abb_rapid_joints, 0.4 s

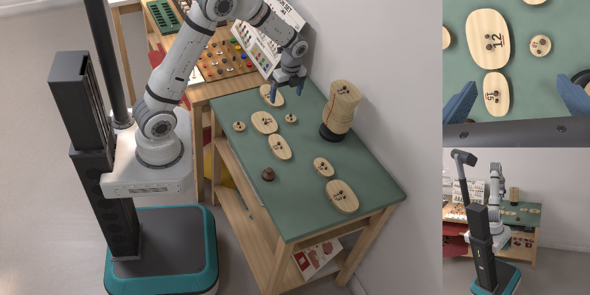R joints -23 26 108 0 45 -85, 523 191 165, 1 0 -100, 95 31 0, 98. Torso joints 486. Base. Camera 183 -897 1156, 6 65 -76, 100 -8 1
MoveAbsJ [-22.5,25.9,108.5,-0.2,45.4,-85.5], vmax, fine, tool0;
g_MoveTo 98.1;
Set_torso [486.4];
Set_base [0.0,0.0,0.0];

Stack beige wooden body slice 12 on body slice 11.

MoveAbsJ [-26.7,30.3,118.9,-0.3,30.6,-81.6], vmax, fine, tool0;
